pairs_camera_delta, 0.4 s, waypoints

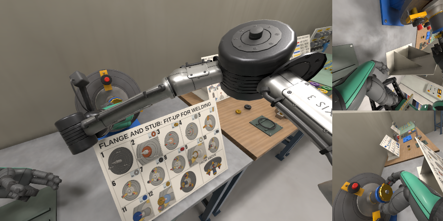R -169 -17 487, -46 -14 87, 88 -16 44, 60, tips 15 9 124, 23 84 125, 7 84 125, -10 40 66, -22 39 60. L -325 193 366, 94 16 -29, -23 -34 -91, 75, tips 15 -2 124, 23 -92 126, 6 -91 125, -10 -40 66, -22 -39 60. Base. Head -10 36. Camera 544, 1 -78 -62

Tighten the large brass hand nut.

R: position x=+0 y=+0 z=+0 rotation rx=-6.5 ry=-2.0 rz=+12.6 grip=-15 thumb thumb_x=+1 thumb_y=+11 thumb_z=+0 index index_x=+0 index_y=-6 index_z=+0 middle middle_x=+0 middle_y=-6 middle_z=-1 ring ring_x=+0 ring_y=+0 ring_z=-2 little little_x=+1 little_y=+0 little_z=-1 | L: position x=+0 y=+0 z=+0 grip=+1 thumb thumb_x=+0 thumb_y=-1 thumb_z=+0 index index_x=+0 index_y=+0 index_z=+0 middle middle_x=+0 middle_y=+0 middle_z=+0 ring ring_x=+0 ring_y=+0 ring_z=+0 little little_x=+0 little_y=+0 little_z=+0 | base forward=+0 left=+0 turn_left=+0.0
